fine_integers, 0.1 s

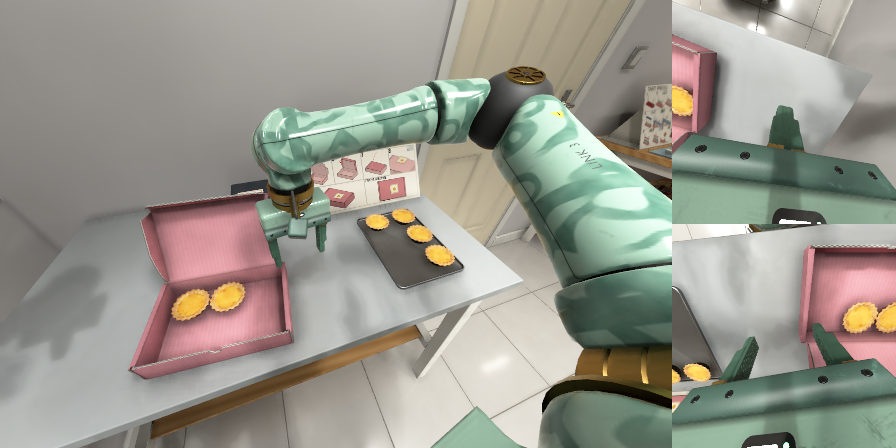R 483 -116 134, 1 1 -100, 2 100 1, 76. L 499 329 122, 0 -1 -100, 9 100 -1, 0. Base. Head -28 40. Camera 189 -40 454, 68 -36 -64, -47 -88 0
48318,-11645,13415,283,31287,117,7563,49939,32853,12237,-1392,-31361,102,0,0,0,0,-4865,6992

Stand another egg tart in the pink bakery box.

48921,-17585,13465,3295,31162,-40,7563,49942,32838,12252,-1392,-31365,83,40,2,-10,-3,-4865,6992
